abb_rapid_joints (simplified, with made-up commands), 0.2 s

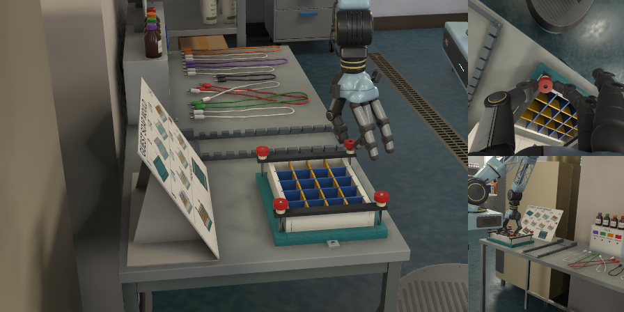R joints 13 42 48 136 -66 30 -45, 436 218 992, -3 4 -100, -69 72 5, 25, tips 0 -26 175, 30 95 176, 0 22 178, -30 101 174. Torso joints 661. Base. Camera 571 1829 1736, 9 -89 -44, -100 -9 -2
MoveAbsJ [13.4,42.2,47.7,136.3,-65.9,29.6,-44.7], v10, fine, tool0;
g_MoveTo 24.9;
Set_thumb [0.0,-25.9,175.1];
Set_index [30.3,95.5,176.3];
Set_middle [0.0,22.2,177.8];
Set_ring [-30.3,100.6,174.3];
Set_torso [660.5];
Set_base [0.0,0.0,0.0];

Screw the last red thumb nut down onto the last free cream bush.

MoveAbsJ [8.4,38.8,41.5,137.1,-63.6,24.3,-22.9], v150, fine, tool0;
g_MoveTo 9.9;
Set_thumb [0.0,-13.1,170.7];
Set_index [30.3,96.0,176.1];
Set_middle [0.0,1.3,169.5];
Set_ring [-30.3,100.2,174.5];
Set_base [0.1,0.0,0.0];
